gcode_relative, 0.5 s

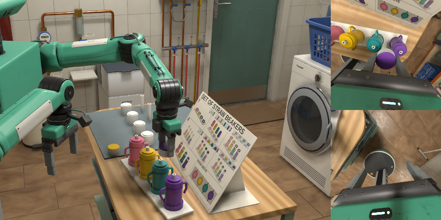R 362 -269 269, 0 0 -100, -21 -98 0, 110. L 633 -58 203, 0 0 -100, 55 -84 0, 49. Base. Camera 737 -1224 873, -8 91 -41, 99 10 2

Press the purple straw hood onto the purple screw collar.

T1 G91 G1 X0.0 Y-0.4 Z-0.1
T2 G91 G1 X26.3 Y-41.5 Z-18.2 A0.0 B0.1 C0.8 S39.5
